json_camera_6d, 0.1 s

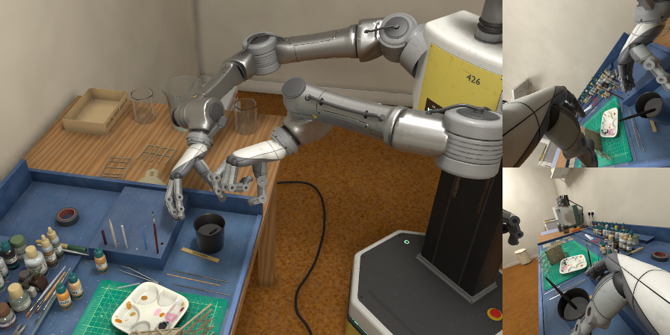R -118 89 1297, 39 92 -2, -84 34 -42, 99, tips 9 -6 134, 25 109 136, 6 109 136, -11 109 132. L -30 71 1147, -23 96 15, 95 19 24, 28, tips 15 -20 122, 17 -81 124, 7 -47 80, -11 -43 71. Camera 976, -2 -79 -62
{"right": {"position": [-0.118, 0.089, 1.297], "rotation": [0.381, -0.178, -0.907, -0.841, 0.342, -0.420], "gripper": 0.099, "thumb": [0.009, -0.006, 0.134], "index": [0.025, 0.109, 0.136], "middle": [0.006, 0.109, 0.136], "ring": [-0.011, 0.109, 0.132]}, "left": {"position": [-0.030, 0.071, 1.147], "rotation": [-0.201, -0.203, 0.958, 0.952, 0.189, 0.239], "gripper": 0.028, "thumb": [0.015, -0.020, 0.122], "index": [0.017, -0.081, 0.124], "middle": [0.007, -0.047, 0.080], "ring": [-0.011, -0.043, 0.071]}}

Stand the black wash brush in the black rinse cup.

{"right": {"position": [-0.131, 0.056, 1.294], "rotation": [0.381, -0.179, -0.907, -0.839, 0.345, -0.420], "gripper": 0.099, "thumb": [0.010, -0.006, 0.134], "index": [0.025, 0.109, 0.136], "middle": [0.006, 0.109, 0.136], "ring": [-0.011, 0.109, 0.132]}, "left": {"position": [-0.030, 0.071, 1.145], "rotation": [-0.201, -0.202, 0.959, 0.953, 0.187, 0.239], "gripper": 0.027, "thumb": [0.014, -0.020, 0.122], "index": [0.016, -0.081, 0.123], "middle": [0.006, -0.047, 0.080], "ring": [-0.011, -0.044, 0.071]}}
